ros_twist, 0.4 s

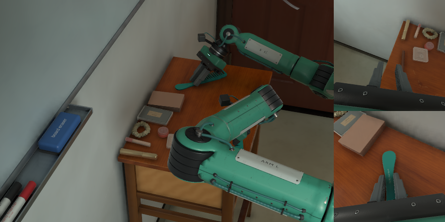R 662 -543 15, 49 46 -74, 69 -73 1, 18. L 502 -111 129, 67 14 -73, 21 -98 0, 26. Camera 243 1050 1191, 25 -74 -62, -95 -30 -2

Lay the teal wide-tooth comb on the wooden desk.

right_twist: {linear: {x: 0.000, y: -0.001, z: -0.003}, angular: {x: 0.01, y: 0.00, z: 0.00}}
right_gripper: {position: 0.034}
left_twist: {linear: {x: 0.000, y: 0.000, z: 0.000}, angular: {x: 0.00, y: 0.00, z: 0.00}}
left_gripper: {position: 0.026}
